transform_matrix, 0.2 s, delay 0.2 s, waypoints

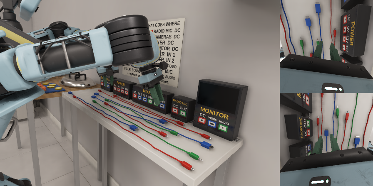R 557 -354 105, 25 -31 -92, -95 -26 -17, 24. L 557 38 102, 27 30 -92, 95 -27 19, 25. Base. Camera 36 -808 309, 65 72 -25, 75 -66 5
right matrix: 0.189 -0.950 0.249 0.557 -0.914 -0.262 -0.308 -0.354 0.358 -0.169 -0.918 0.105; gripper: 0.024
left matrix: 0.187 0.945 0.267 0.557 0.918 -0.265 0.296 0.038 0.351 0.190 -0.917 0.102; gripper: 0.025
base: 0.000 0.000 0.000

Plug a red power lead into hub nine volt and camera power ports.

right matrix: 0.195 -0.949 0.249 0.556 -0.914 -0.268 -0.304 -0.354 0.355 -0.169 -0.919 0.105
left matrix: 0.191 0.944 0.269 0.556 0.916 -0.270 0.296 0.038 0.352 0.190 -0.916 0.102
base: 0.012 0.017 -0.006
